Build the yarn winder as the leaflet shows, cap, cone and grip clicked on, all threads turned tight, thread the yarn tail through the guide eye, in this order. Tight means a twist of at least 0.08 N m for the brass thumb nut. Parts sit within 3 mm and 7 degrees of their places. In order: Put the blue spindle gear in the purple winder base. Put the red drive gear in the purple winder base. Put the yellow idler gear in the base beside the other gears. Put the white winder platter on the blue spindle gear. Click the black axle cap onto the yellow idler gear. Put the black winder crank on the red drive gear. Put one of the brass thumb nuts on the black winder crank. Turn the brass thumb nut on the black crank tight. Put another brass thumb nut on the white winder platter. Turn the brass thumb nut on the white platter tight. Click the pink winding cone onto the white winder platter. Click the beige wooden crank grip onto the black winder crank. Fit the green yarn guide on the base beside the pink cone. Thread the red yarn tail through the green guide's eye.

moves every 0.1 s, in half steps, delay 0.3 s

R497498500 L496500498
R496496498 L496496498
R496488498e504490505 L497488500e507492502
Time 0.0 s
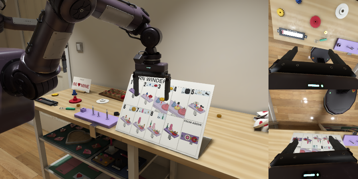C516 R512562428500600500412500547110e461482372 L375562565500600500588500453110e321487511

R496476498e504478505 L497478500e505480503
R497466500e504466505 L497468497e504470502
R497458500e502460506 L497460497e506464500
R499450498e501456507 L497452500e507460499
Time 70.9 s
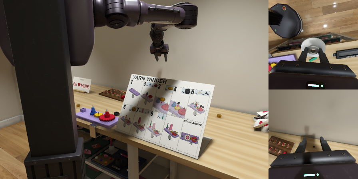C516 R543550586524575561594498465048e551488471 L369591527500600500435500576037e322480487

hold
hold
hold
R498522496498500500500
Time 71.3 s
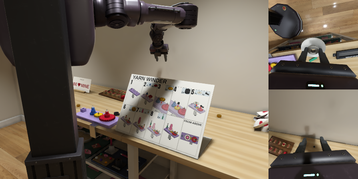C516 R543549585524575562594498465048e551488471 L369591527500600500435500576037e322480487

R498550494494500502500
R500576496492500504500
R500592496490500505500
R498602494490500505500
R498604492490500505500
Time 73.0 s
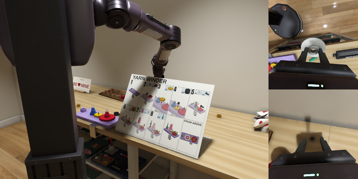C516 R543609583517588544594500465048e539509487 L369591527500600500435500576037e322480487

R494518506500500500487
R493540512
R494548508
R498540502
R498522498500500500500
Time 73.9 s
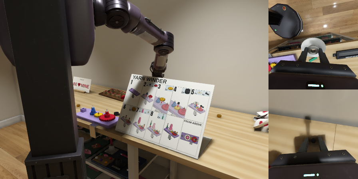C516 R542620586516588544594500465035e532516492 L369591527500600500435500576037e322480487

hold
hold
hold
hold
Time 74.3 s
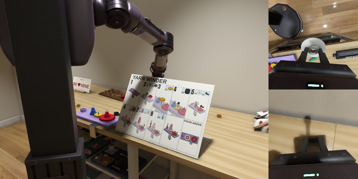C516 R542620586516588544594500465035e531516492 L369591527500600500435500576037e322480487

hold
hold
hold
R498470498500498500500
R494440498500496500500
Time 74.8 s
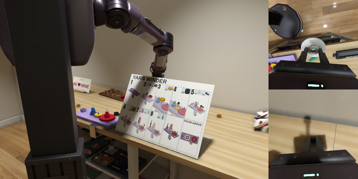C516 R542620586516588544594500465017e531516492 L369591527500600500435500576037e322480487

R484412497498490500500
R470396496496484500500
R460388492496482500500
R449390489496480500500
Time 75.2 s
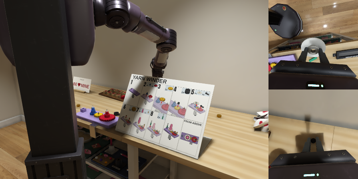C516 R541612586515589544594500467017e535512490 L369591527500600500435500576037e322480487

R443392483496480500500e519456489
R437396477496480500500
R430402472496480500500
R426408466496480500500
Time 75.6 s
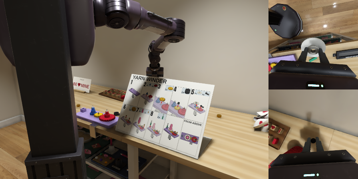C516 R532588585509590544598499481017e543501485 L369591527500600500435500576037e322480487

R420416458496480500500
R413424453496480500500
R409432447498480502500
R407442441498480502500
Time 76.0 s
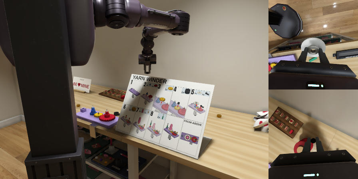C516 R514565577502591542600499498017e547493482 L369591527500600500435500576037e322480487

R404454435498480500500
R400466431498480502500
R402482425498480502500
R404494423500478502500
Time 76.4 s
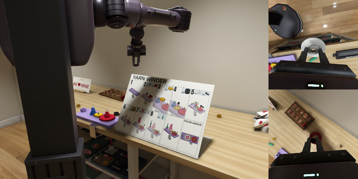C516 R494552565495591541599499513017e547491481 L369591527500600500435500576037e322480487

R406508421500478500500e487506525
R409522419500480500500e486502529
R416536420502480502500e483510525
R422550420502480502500e481522525
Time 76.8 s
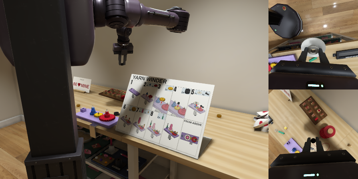C516 R475550550488591540596500527017e546491483 L369591527500600500435500576037e322480487

R432564422500480502500
R442574425502480502500
R450582431502480502500
R459590436504480502500
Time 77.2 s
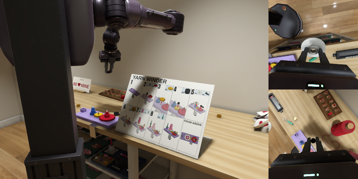C516 R456562531481590538590500543017e541496490 L369591527500600500435500576037e322480487

R467598442504480504500
R479600451504482504500
R492590468504486502500
R499576484504490502500
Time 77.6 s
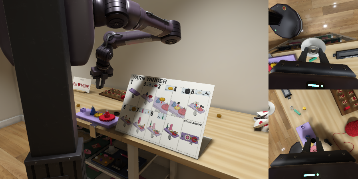C516 R446579518475589537583500555017e539503489 L369591527500600500435500576037e322480487

R502562494502494502500
R502548498
R500526500
hold
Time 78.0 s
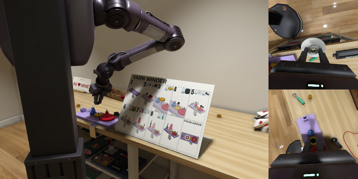C516 R445598512471588536578500563017e541510483 L369591527500600500435500576037e322480487

R500500498
hold
hold
R500504498
R500508498
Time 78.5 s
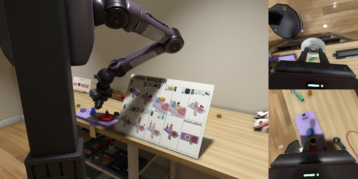C516 R445604512470588536578500563017e540512483 L369591527500600500435500576037e322480487

R500510496
R500510496
R500510496
R500510496
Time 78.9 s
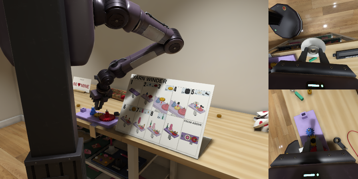C516 R445605512470588536578500563017e540513483 L369591527500600500435500576037e322480487

R500510496
R500510498
R500510498
R500510498
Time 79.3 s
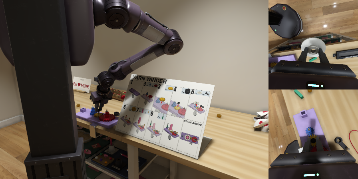C516 R445608512470588536578500563017e539514483 L369591527500600500435500576037e322480487

R498510498
R500512498
R500494498
hold
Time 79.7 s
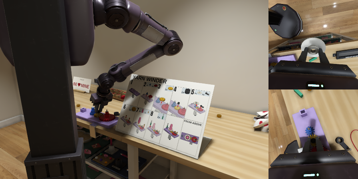C516 R445610512470588536578500563017e538515483 L369591527500600500435500576037e322480487

R500494498
hold
hold
hold
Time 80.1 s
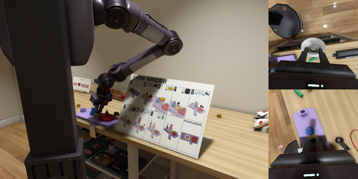C516 R445609512470588536578500563017e539515483 L369591527500600500435500576037e322480487

hold
R498502498
R498504498
hold
R498502498
R498502498
R498502498
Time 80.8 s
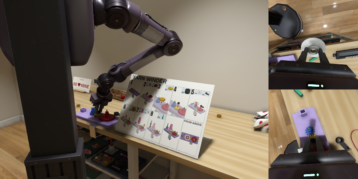C516 R445610512470588536578500563017e538515483 L369591527500600500435500576037e322480487

R498504498
hold
hold
hold
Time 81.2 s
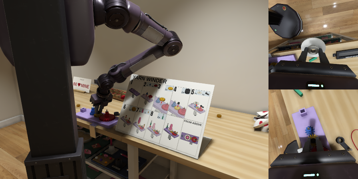C516 R445610512470588536578500563017e538516483 L369591527500600500435500576037e322480487

R498504498
R498510498
R500514498
R500520498
hold
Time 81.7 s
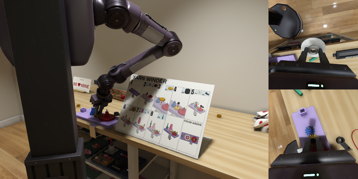C516 R445611512470588536578500563017e538516483 L369591527500600500435500576037e322480487

hold
R500522498
R500526498
R500526498
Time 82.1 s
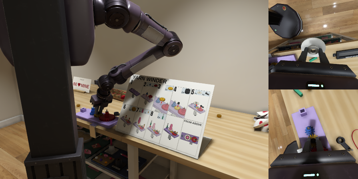C516 R445611512470588537578500563017e538516483 L369591527500600500435499576037e322480487

R500526496
hold
hold
R500516498
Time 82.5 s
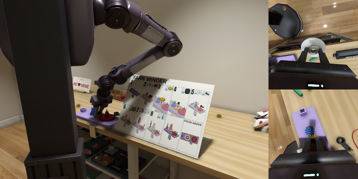C516 R445612512470587538578500563017e538517483 L369591527500600500435499576037e322480487

R500508498498498496511
R500506498
hold
hold
hold
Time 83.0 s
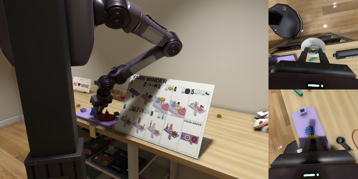C516 R445612512470588537577500563017e538517483 L369591527500600500435500576037e322480487

hold
R500504494
R500494494
R500484494
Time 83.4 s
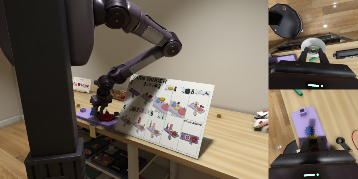C516 R445612512471588537577499563028e537517483 L369591527500600500435500576037e322480487

R502480496
R506484492
hold
hold
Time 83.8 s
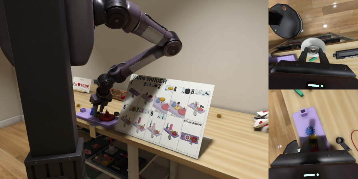C516 R444609512471588537577499564028e538516483 L369591527500600500435500576037e322480487

R500498498500500500472
R500498498
hold
hold
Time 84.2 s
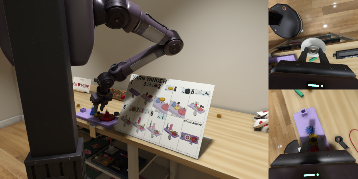C516 R445608511471588537577499564028e539515482 L369591527500600500435500576037e322480487

hold
hold
hold
hold
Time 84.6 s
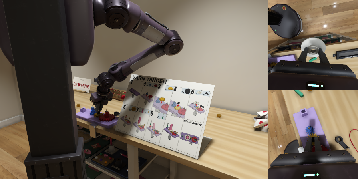C516 R445608511471588537577499563003e539514482 L369591527500600500435500576037e322480487

hold
R500500498
R502502498
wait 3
R500502498
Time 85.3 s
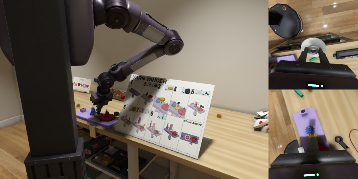C516 R445608511471588537577499563000e539514482 L369591527500600500435500576037e322480487

R500508498502502502500
R500516498502502504500
R500522498
R500524498
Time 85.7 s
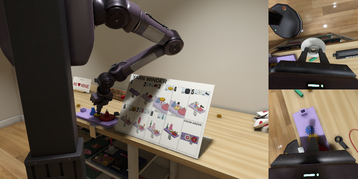C516 R445608511470588537577499563000e539514482 L369591527500600500435500576037e322480487

R500526498
R500526498
hold
hold
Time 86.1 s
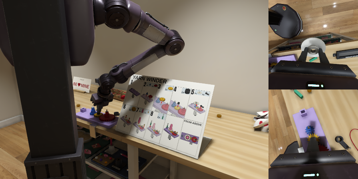C516 R446609511469587539578500562000e539515481 L369591527500600500435499576037e322480487

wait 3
R500494498 L526500497500506498500
R500464502496498496500 L554502493502512494500
R505442520495488490500e503464524 L571500488502514492500
R524444529491478482500e490454543 L579500482502516492500
R538458546487472475500e481456555 L587502481504518492500
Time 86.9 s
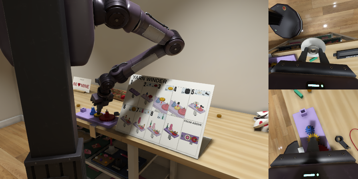C516 R446608510470587538578500563000e540514481 L371591527500600500437500577037e323481488

R556482571482464467500e467468560 L601500483505520490500
R567496593478458461500 L609498484505524490500
R567494595474456463500 L613498482505524490500
R561490583474458471500 L613496482505524488500
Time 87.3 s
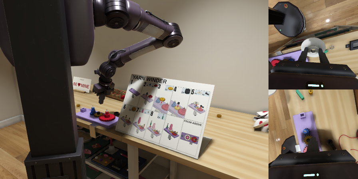C516 R450597518475593528568495574000e539506489 L389592524506600501447502585037e329483492

R545488562479468479500 L613494480505524488500
R528488539485480487500 L609496480505522490500
R513492515494490494500 L599508481507522490500
L577522484506518492500
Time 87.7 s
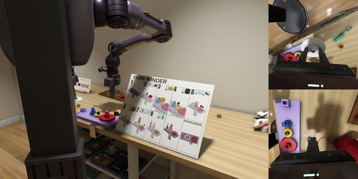C516 R464596538495600506539497592000e530501501 L414592521515599503464503593037e342486499

L540534492504510494500
L510534497
L498518498
hold
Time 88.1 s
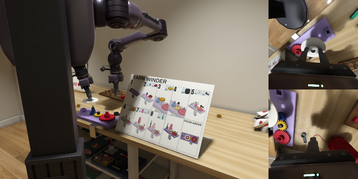C516 R469595543500600499530501595000e525500505 L436594517522597504479501598037e356490502

hold
hold
hold
hold
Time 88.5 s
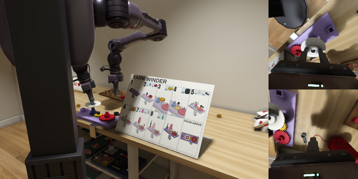C516 R468595543500600499530501595000e525500505 L437599517524597505481500598037e357494502

hold
hold
L496498498500502500500
L496502496
L496506496500502500500
